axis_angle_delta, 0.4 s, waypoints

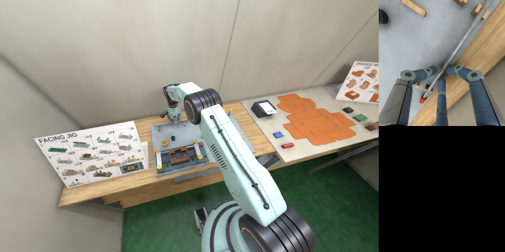R 637 151 42, 0 0 -100, 100 0 0, 24, tips 0 -20 147, 17 10 146, -17 10 146. Base. Camera 44 192 734, 59 -15 -79, -24 -97 0

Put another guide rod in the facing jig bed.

position: 0.0 0.0 -0.5; rotation: 0.21 -0.98 0.03 0.1; gripper: 2.1; thumb: 0.0 0.3 0.0; index: -0.2 -0.1 0.0; middle: 0.2 -0.1 0.0
base: 0.0 0.0 0.0
